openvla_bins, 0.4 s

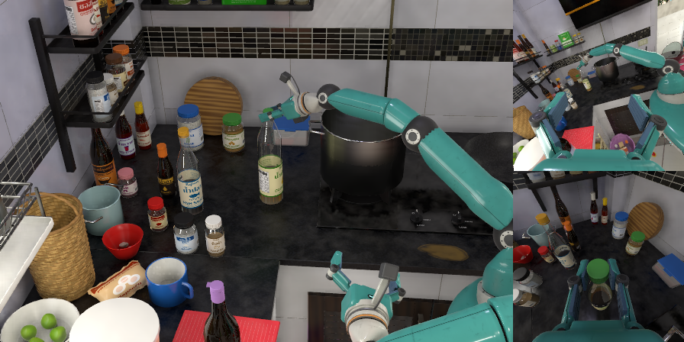R 34 -172 1942, -73 15 66, 52 -50 69, 31. L 193 169 1133, 13 -50 85, 94 34 6, 96. Camera 1267, -4 -83 -56

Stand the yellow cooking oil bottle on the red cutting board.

129 121 122 128 128 128 0 128 128 128 128 128 128 255
